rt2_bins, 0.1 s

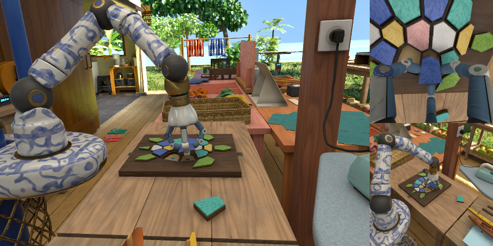R 508 24 40, 10 5 -99, 90 -42 7, 40, tips 0 -30 132, 24 13 132, -23 13 132. Base. Camera 578 -705 348, -10 95 -28, 100 9 -4

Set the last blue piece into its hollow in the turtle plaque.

0 128 128 126 129 128 129 209 128 128 128 128 128 128 128 128 128 128 128 128
